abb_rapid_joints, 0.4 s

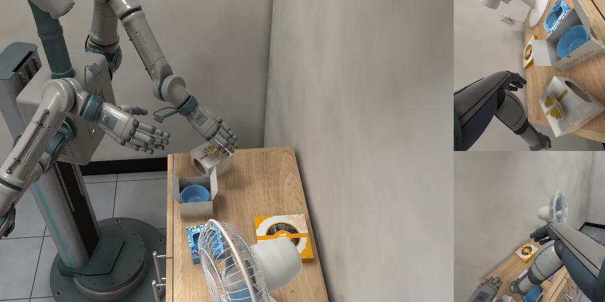R joints 151 88 88 141 58 101 -94, 399 -194 368, 55 60 -58, 74 -67 2, 93, tips 15 -10 122, 21 103 119, 4 105 123, -13 105 119, -28 101 98. L joints 168 -2 33 124 -80 -26 65, 495 21 127, 32 38 -87, -77 64 0, 93, tips 15 18 118, 21 -111 114, 4 -113 119, -13 -114 115, -28 -109 93. Torso joints 685. Camera 785 -1016 1198, -17 67 -72, 97 23 -1
T_ROB_R: MoveAbsJ [151.0,88.0,87.5,141.0,57.8,100.9,-94.5], vmax, fine, tool0;
T_ROB_R: g_MoveTo 93.1;
T_ROB_R: Set_thumb [14.8,-9.7,122.0];
T_ROB_R: Set_index [21.3,103.4,119.1];
T_ROB_R: Set_middle [3.9,105.1,122.9];
T_ROB_R: Set_ring [-12.6,105.4,119.5];
T_ROB_R: Set_little [-28.4,101.5,98.4];
T_ROB_L: MoveAbsJ [168.4,-1.8,33.3,123.7,-80.0,-25.7,64.7], vmax, fine, tool0;
T_ROB_L: g_MoveTo 93.1;
T_ROB_L: Set_thumb [15.3,18.2,117.9];
T_ROB_L: Set_index [20.8,-111.2,114.1];
T_ROB_L: Set_middle [4.2,-112.7,118.6];
T_ROB_L: Set_ring [-12.8,-113.7,115.2];
T_ROB_L: Set_little [-28.4,-109.1,93.1];
Set_torso [684.9];

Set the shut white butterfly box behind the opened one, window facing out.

T_ROB_R: MoveAbsJ [151.0,88.0,87.5,141.0,57.8,100.8,-94.5], vmax, fine, tool0;
T_ROB_L: MoveAbsJ [166.7,-2.9,33.0,124.0,-85.6,-25.9,71.1], vmax, fine, tool0;
T_ROB_L: Set_thumb [15.3,18.0,118.0];
T_ROB_L: Set_index [20.7,-112.1,114.1];
T_ROB_L: Set_middle [4.1,-112.9,118.6];
T_ROB_L: Set_little [-28.8,-109.2,93.1];
